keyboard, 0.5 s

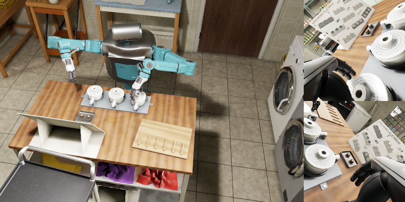R -501 1266 1443, 0 100 0, 29 0 -96, 46, tips 15 16 124, 21 77 125, 4 77 125. L -70 1327 1350, 0 100 0, 58 0 82, 81, tips 15 1 125, 21 -94 125, 4 -95 125. Base. Camera 1418, 2 72 70, 100 -2 0

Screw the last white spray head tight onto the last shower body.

R> x1 L> d4 f1 w6 q33 x35 thumb 1 -21 -2 index 0 16 -1 middle 0 10 -1
